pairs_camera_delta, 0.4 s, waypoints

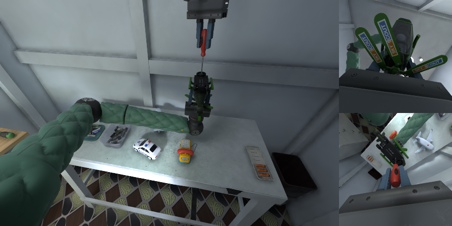R 117 -235 468, 6 78 62, -80 -34 50, 22. L 125 -91 559, -1 -77 -64, -99 -9 12, 57. Base. Head 9 39. Camera 684, 0 -77 -64

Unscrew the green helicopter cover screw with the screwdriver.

R: position x=-2 y=-1 z=+0 rotation rx=+1.8 ry=+25.3 rz=+20.2 grip=-21 | L: position x=-1 y=+0 z=+0 rotation rx=+0.0 ry=+0.0 rz=+0.0 grip=-10 | base forward=+0 left=+0 turn_left=+0.0
